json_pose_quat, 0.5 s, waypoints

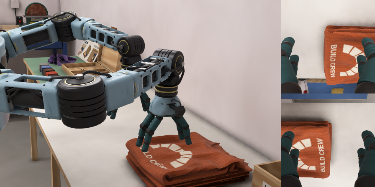R 527 -251 178, 0 0 -100, -99 -10 0, 112, tips 19 -66 131, 19 66 131, -19 66 131, -19 -66 131. L 505 13 178, 0 0 -100, 99 11 0, 112, tips 19 66 131, 19 -66 131, -19 -66 131, -19 66 131. Base. Camera 153 -1164 599, 30 91 -28, 95 -31 3
{"right": {"position": [0.527, -0.251, 0.178], "rotation": [0.001, -0.743, 0.669, -0.002], "gripper": 0.112, "thumb": [0.019, -0.066, 0.131], "index": [0.019, 0.066, 0.131], "middle": [-0.019, 0.066, 0.131], "ring": [-0.019, -0.066, 0.131]}, "left": {"position": [0.505, 0.013, 0.178], "rotation": [0.001, 0.668, 0.744, 0.000], "gripper": 0.112, "thumb": [0.019, 0.066, 0.131], "index": [0.019, -0.066, 0.131], "middle": [-0.019, -0.066, 0.131], "ring": [-0.019, 0.066, 0.131]}, "base": [0.000, 0.000, 0.000]}

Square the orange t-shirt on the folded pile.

{"right": {"position": [0.527, -0.251, 0.177], "rotation": [0.000, -0.743, 0.670, -0.002]}, "left": {"position": [0.506, 0.013, 0.177], "rotation": [0.001, 0.668, 0.744, -0.001], "gripper": 0.111}, "base": [-0.064, -0.006, -0.002]}
